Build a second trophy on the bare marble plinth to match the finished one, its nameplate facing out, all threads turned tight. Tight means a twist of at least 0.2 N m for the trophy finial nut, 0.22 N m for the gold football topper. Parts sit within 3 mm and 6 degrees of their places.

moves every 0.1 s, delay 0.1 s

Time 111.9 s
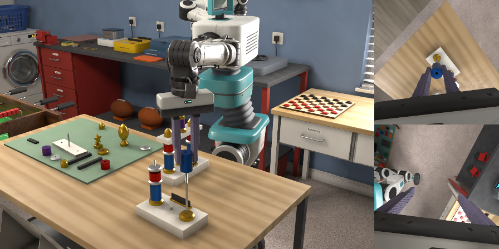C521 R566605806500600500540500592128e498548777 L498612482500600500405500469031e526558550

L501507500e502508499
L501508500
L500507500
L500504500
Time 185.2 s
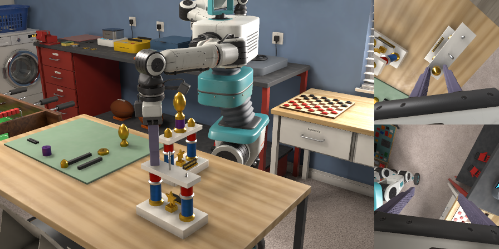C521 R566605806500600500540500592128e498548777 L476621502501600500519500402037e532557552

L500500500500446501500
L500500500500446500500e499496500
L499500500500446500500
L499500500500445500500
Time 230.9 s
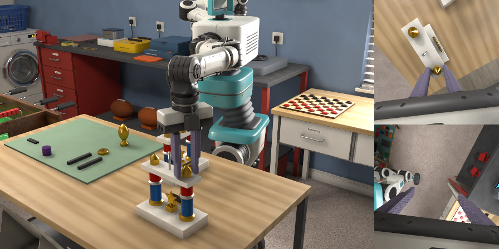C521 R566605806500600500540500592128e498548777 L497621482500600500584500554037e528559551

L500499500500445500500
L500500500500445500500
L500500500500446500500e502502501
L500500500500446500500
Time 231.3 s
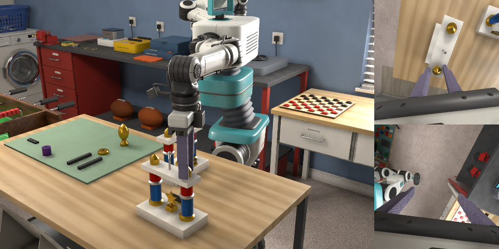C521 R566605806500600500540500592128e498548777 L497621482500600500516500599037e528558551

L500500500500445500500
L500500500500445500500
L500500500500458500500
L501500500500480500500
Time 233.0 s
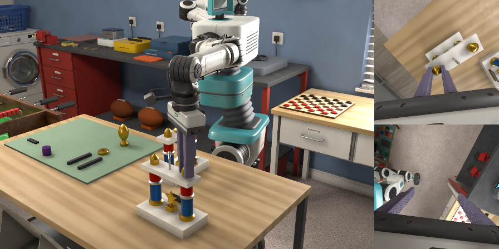C521 R566605806500600500540500592128e498548777 L497621482500600500471500596024e528557551

L500500500500555500500
L500500500500555500500
L500500499500555500500
L500500499500555500500
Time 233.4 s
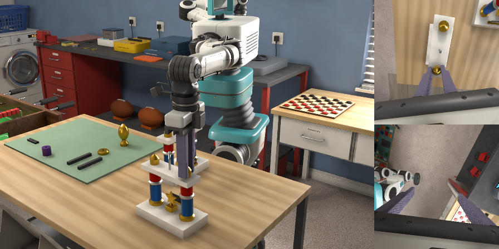C521 R566605806500600500540500592128e498548777 L497621482500600500551500586024e528558551

L500500499500555500500
L500500499500555500500e501505501
L500500499499555500500
L500500499500555500500
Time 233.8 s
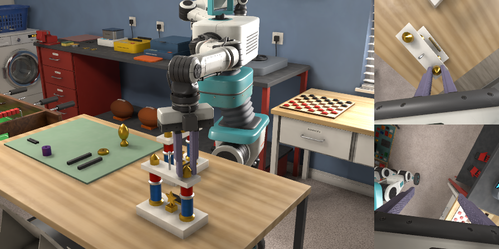C521 R566605806500600500540500592128e498548777 L498621483500600500598500520024e528559551

L500500499500555500500
L500500499499554500500
L500500499499554500500
L499500499500555500500
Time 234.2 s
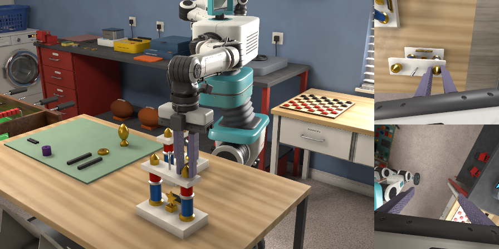C521 R566605806500600500540500592128e498548777 L498621483500600500581500441024e529560551

L499500499500555500500
L499500499500555500500e500504500
L499500499500555500500
L499500499500555500500
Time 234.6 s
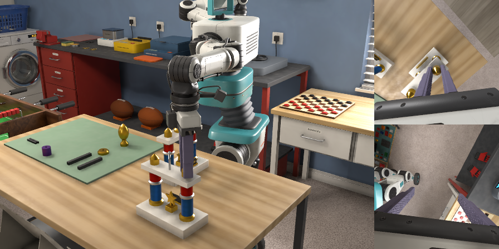C521 R566605806500600500540500592128e498548777 L498621482500600500511500401024e529560551

L499500499500555500500
L499500500500555500500
L499500500500555500500
L499500500500555500500e500505499
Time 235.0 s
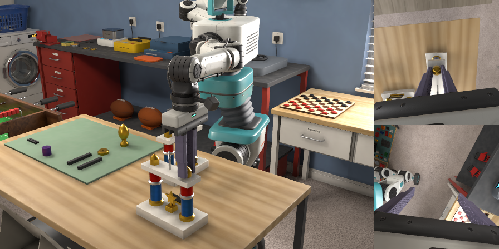C521 R566605806500600500540500592128e498548777 L498621482500600499434500425024e529560551

L499500500500555500500
L499500500501555500500
L500500500501555500500
L500500500500543500500
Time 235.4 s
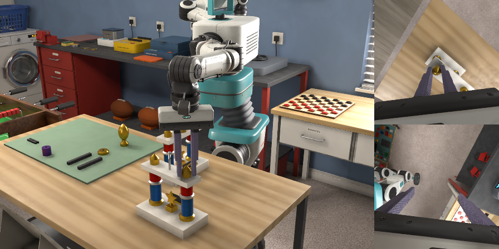C521 R566605806500600500540500592128e498548777 L498621482500600500400500499024e529561550

L500500500500520500500
L500500500500505500500
hold
hold
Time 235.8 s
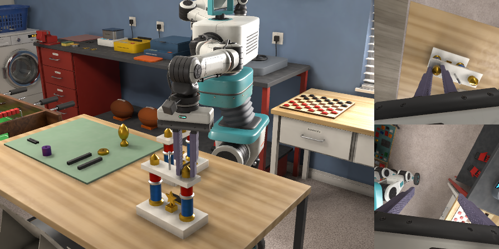C521 R566605806500600500540500592128e498548777 L498621482500600500404500527024e528561550

L500500500500500500513
hold
hold
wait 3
L500500500500488500500
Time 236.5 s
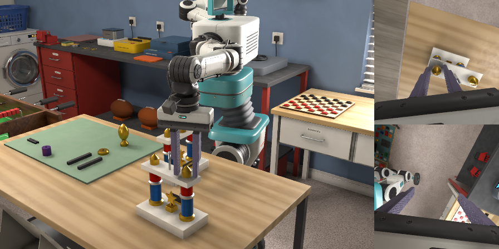C521 R566605806500600500540500592128e498548777 L497621482500600500404500527037e528561550

L500500500500467500500
L500500500500453500500
L500500500500450500500e501500501
L500500500500449500500
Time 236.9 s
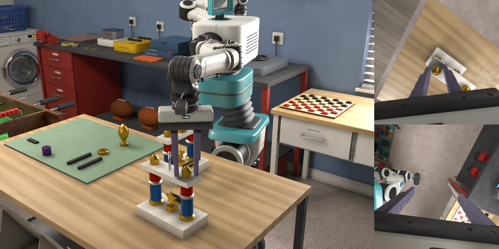C521 R566605806500600500540500592128e498548777 L497621482500600500401500485037e528561550

L500500500500449500500
L500500500500449500500e501502500
L500499500500449500500
L499500500500449500500
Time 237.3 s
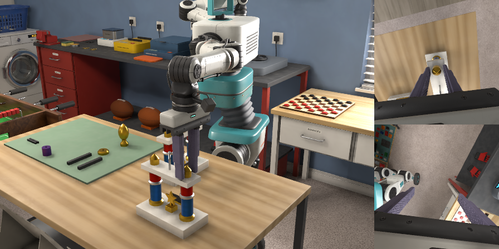C521 R566605806500600500540500592128e498548777 L498621482500600500440500420037e528561550

L500500500500449500500
L500500500500449500500
L500500500500448500500
L500500500499448500500
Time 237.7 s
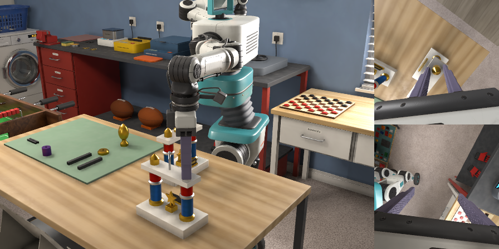C521 R566605806500600500540500592128e498548777 L498621482500600500513500401037e528560550

L500500500499449500500e502503499
L500500500500449500500
L500500500500449500500
L500500500500449500500
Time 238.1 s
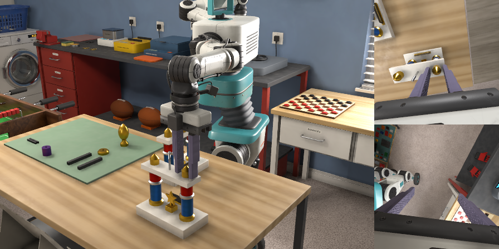C521 R566605806500600500540500592128e498548777 L497621482500600500579500439037e528560550

L500500500500449500500
L500500500500449500500
L500500500500449500500
L500500500500449500500
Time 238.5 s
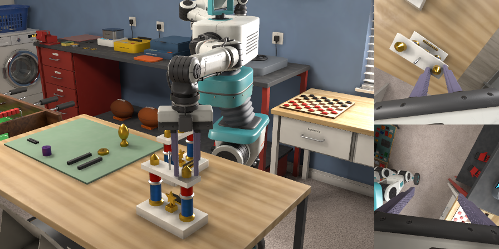C521 R566605806500600500540500592128e498548777 L497621482500600500599500512037e528559551

L500500500500449500500e500501500
L500500500500449500500
L500500500500448500500
L500500500500448500500
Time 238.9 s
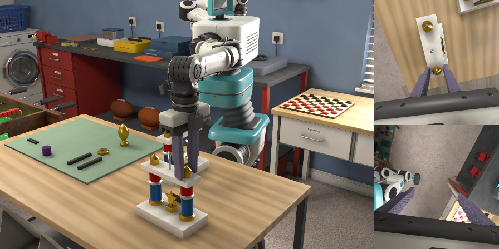C521 R566605806500600500540500592128e498549777 L497621482500600500563500578037e528559551

L500500500500449500500
L500500500500449500500e501502500
L500500500500449500500
L500500500500449500500
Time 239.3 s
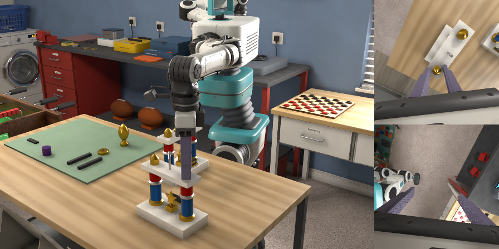C521 R566605806500600500540500592128e498548777 L497621482500600500490500599037e528558551

L501500500500449500500
L500500500500460500500
L500500500501481500500
hold
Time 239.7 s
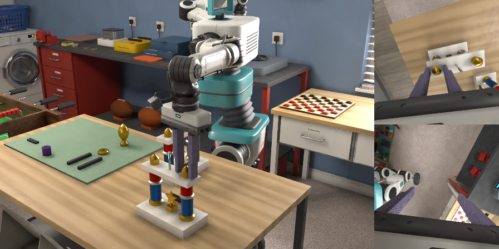C521 R566605806500600500540500592128e498548777 L497621482500600500427500569037e528557551

L500500500500500500500
L500500500500500500463
hold
hold
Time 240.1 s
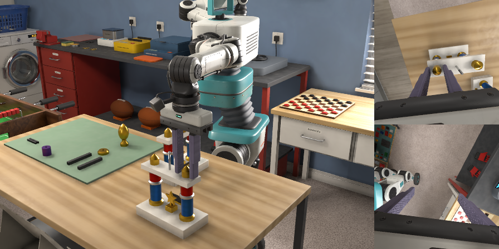C521 R566605806500600500540500592128e498548777 L498621482500600500424500565037e528557551

hold
hold
L500500500
L500500500499513500500
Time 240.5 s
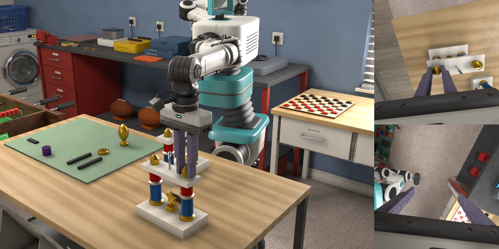C521 R566605806500600500540500592128e498548777 L497621482500600500424500565025e528557551

L500500500500535500500
L500500500500550500500
L500500500500554500500
L500500500500554500500e501504500
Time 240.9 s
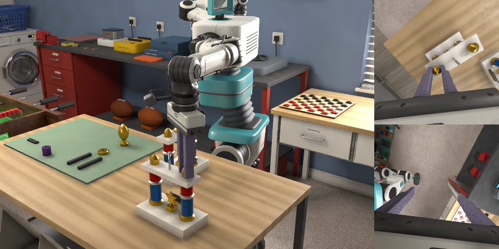C521 R566605806500600500540500592128e498548777 L497621482500600500470500595025e528557551

L500500500500555500500
L500500500500555500500
L500500499500555500500
L500500499500555500500
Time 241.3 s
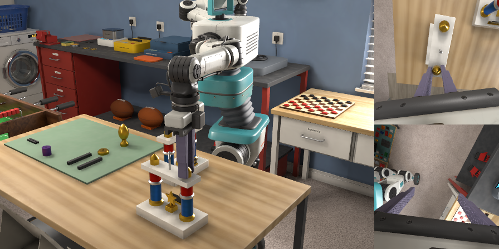C521 R566605806500600500540500592128e498548777 L497621482500600500550500586025e528558551

L500500499500555500500
L500500499500555500500e500504499
L500500499500555500500
L500500499500554500500
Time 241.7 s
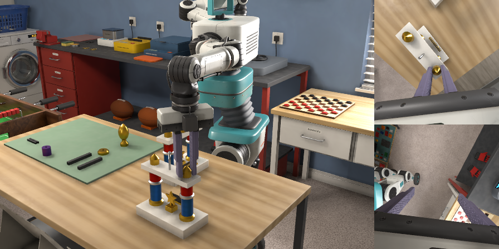C521 R566605806500600500540500592128e498548777 L498621483500600500598500521025e528559551

L500500499500554500500
L500500499500555500500
L500500499500555500500
L499500499500555500500e499504499
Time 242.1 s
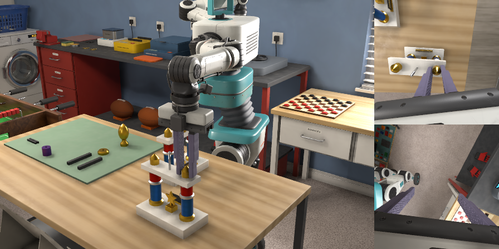C521 R566605806500600500540500592128e498548777 L498621483500600500581500442025e529559551

L499500499500555500500
L499500499500555500500
L499500499500555500500
L499500499500555500500
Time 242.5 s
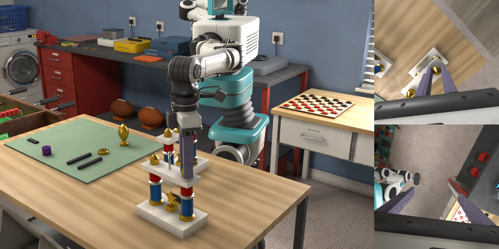C521 R566605806500600500540500592128e498548777 L498621482500600500512500401025e529560551

L499500499500555500500
L499500500500555500500
L499500500500555500500e499504498
L499500500500555500500
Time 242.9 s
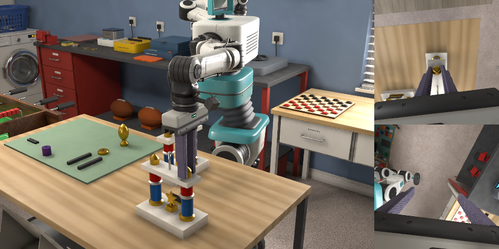C521 R566605806500600500540500592128e498548777 L498621482500600499434500425025e529560551

L499500500500555500500
L499500500501554500500
L499500500501554500500
L500500500500543500500
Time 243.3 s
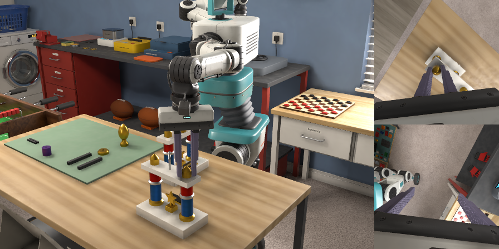C521 R566605806500600500540500592128e498548777 L498621482500600500400500497025e529561550

L500500500500521500500
hold
hold
L500500500500500500512
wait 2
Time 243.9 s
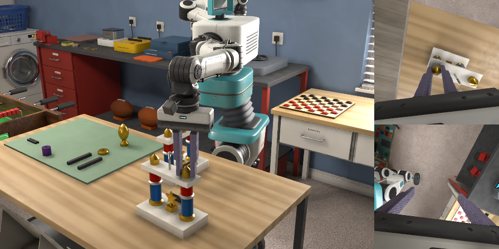C521 R566605806500600500540500592128e498548777 L498621482500600500403500526025e528561550

hold
hold
hold
L500500500500496500500
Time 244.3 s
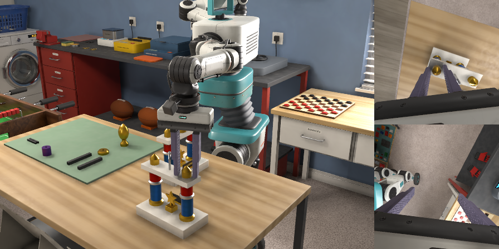C521 R566605806500600500540500592128e498548777 L497621482500600500403500526037e528561550

L500500500500477500500
L500500500500456500500e501503500
L500500500500447500500
L500500500500446500500
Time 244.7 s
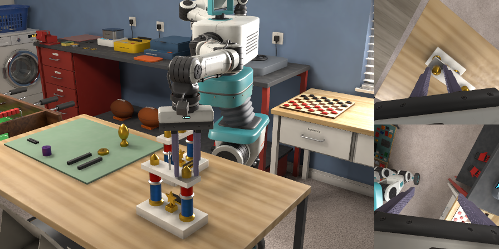C521 R566605806500600500540500592128e498548777 L497621482500600500402500482037e528561550

L500500500500445500500
L500500500500445500500
L500500500500445500500
L500500500500445500500e501501501
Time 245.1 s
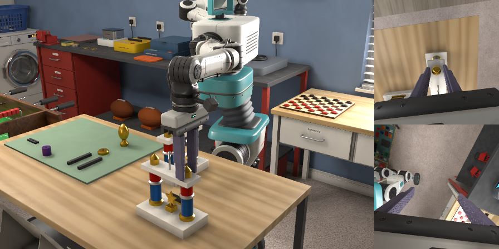C521 R566605806500600500540500592128e498548777 L498621482500600500447500415037e528561550

L500500500500445500500
L500500500500445500500
L500500500500445500500
L500499500500446500500
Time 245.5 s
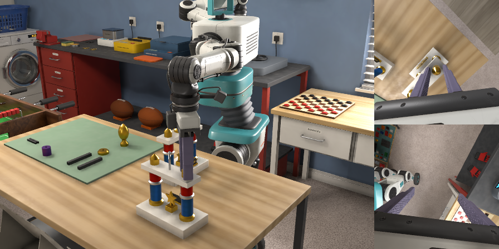C521 R566605806500600500540500592128e498548777 L498621482500600500528500404037e528560550

L500499500499446500500e502500500
L499500500499445500500
L500500500500445500500
L501500500500445500500
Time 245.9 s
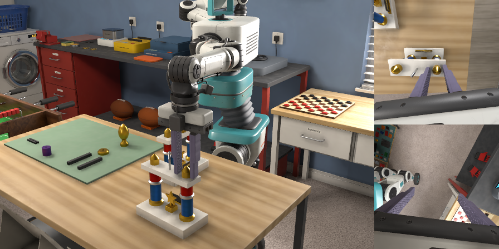C521 R566605806500600500540500592128e498549777 L497621482500600500590500456037e529560551

L500501500500445500500e500501500
L500500500500445500500
L500500500500445500500
L500500500500446500500
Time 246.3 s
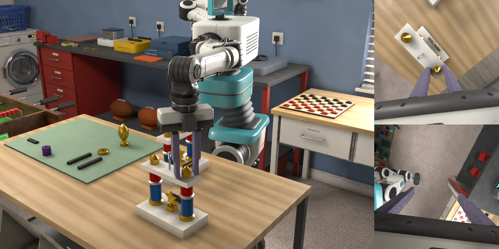C521 R566605806500600500540500592128e498548777 L497621482500600500593500537037e528559551

L500500500500446500500
L500500500500445500500e500500500
L500500500500445500500
L500500500500445500500
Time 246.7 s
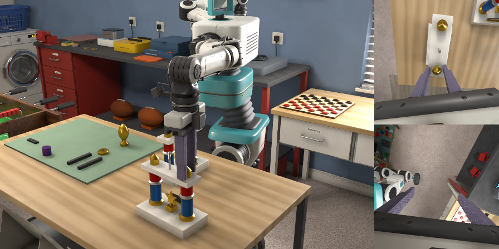C521 R566605806500600500540500592128e498549777 L497621482500600500536500593037e528559551

L500500500500445500500
L500500500500445500500e500500500
L500500500500445500500
L500500500500449500500
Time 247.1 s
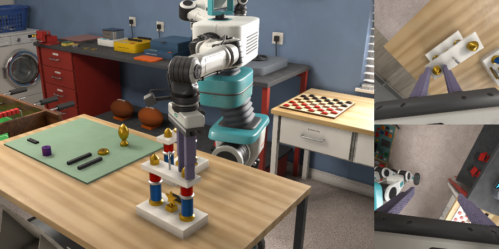C521 R566605806500600500540500592128e498548777 L498621482500600500455500589037e528558551

L500500500500469500500
L500500500500489500500
hold
L500500500500500500463
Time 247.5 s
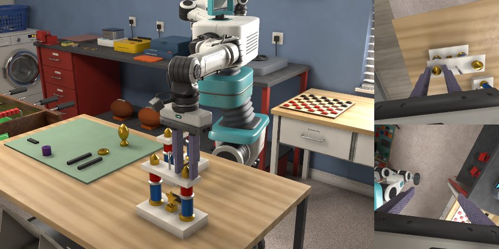C521 R566605806500600500540500592128e498548777 L497621482500600500424500565037e528557551

hold
hold
hold
L500500500500504500500
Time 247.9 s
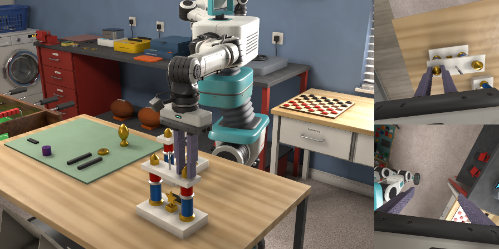C521 R566605806500600500540500592128e498548777 L497621482500600500424500565025e528557551

L500500500500523500500
L500500500500544500500
L500500500500553500500e500505498
L500500500500555500500
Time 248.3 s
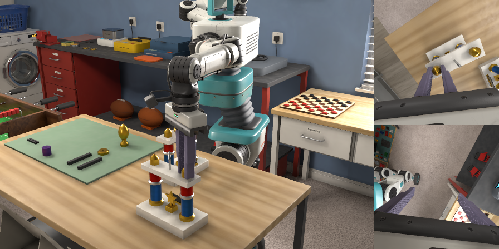C521 R566605806500600500540500592128e498548777 L497621482500600500460500592025e528557551

L501500500500555500500
L501500500500555500500
L501500500500555500500
L501500499500555500500
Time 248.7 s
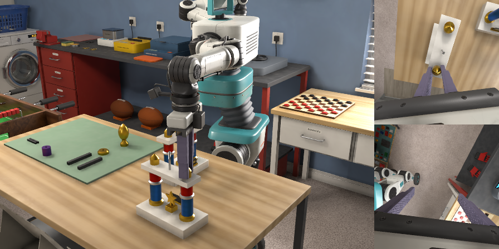C521 R566605806500600500540500592128e498548777 L497621482500600500541500591025e529559551

L500500499500555500500
L500500499500554500500e499504499
L500500499500555500500
L500500499500555500500
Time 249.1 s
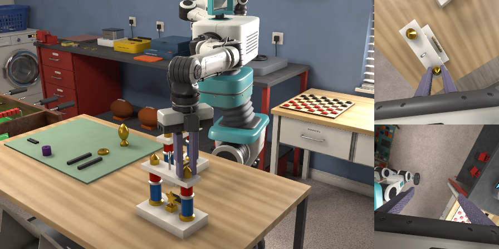C521 R566605806500600500540500592128e498548777 L497621483500600500595500531025e529559551

L500500499499555500500
L500500499499555500500
L500500499500555500500e499502500
L499500499500555500500
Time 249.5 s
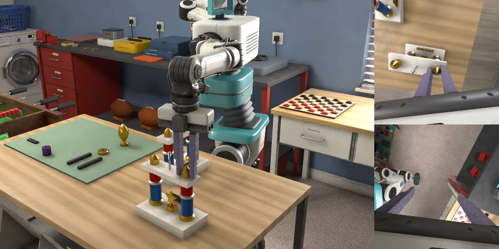C521 R566605806500600500540500592128e498548777 L498621483500600500587500450025e529560551

L499500499500555500500
L499500499500555500500
L499500499500555500500
L499500499500555500500e501503501
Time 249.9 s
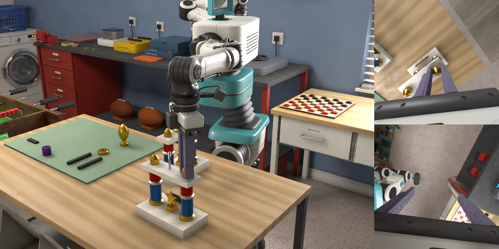C521 R566605806500600500540500592128e498549777 L498621482500600500522500402025e529560551

L499500499500555500500
L499500500500555501500
L499500500500555501500
L499500500500555500500
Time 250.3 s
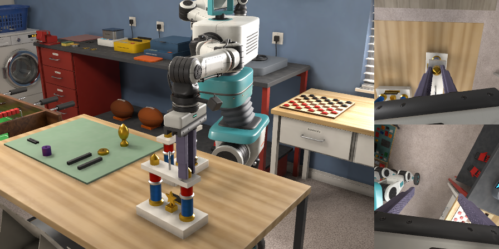C521 R566605806500600500540500592128e498548777 L498622482500600500443500418025e529561551

L499500500500555500500e499504499
L499500500500555500500
L499500500500555500500
L499500501500551500500
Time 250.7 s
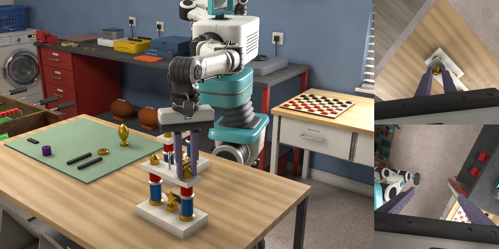C521 R566605806500600500540500592128e498548777 L498622482500600500401500488025e529562550

L500500501500532500500
hold
hold
hold
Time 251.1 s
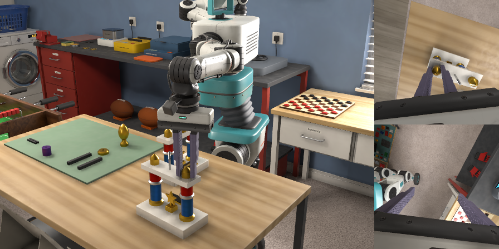C521 R566605806500600500540500592128e498548777 L497622482500600500403500526025e529561550

L500500500500500500512
hold
hold
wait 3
L500500500500488500500
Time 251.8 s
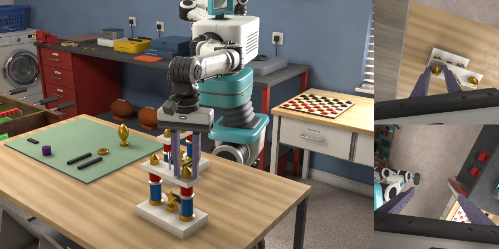C521 R566605806500600500540500592128e498548777 L497622482500600500403500526037e529561550

L500500500500466500500
L500499500500451500500
L500499500500447500500e500502500
L500500500500446500500
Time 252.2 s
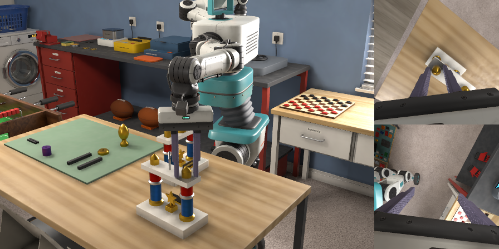C521 R566605806500600500540500592128e498548777 L497621482500600500402500483037e529561550

L500501500500446500500
L500500500500446500500
L500500500500446500500
L500500500500446500500
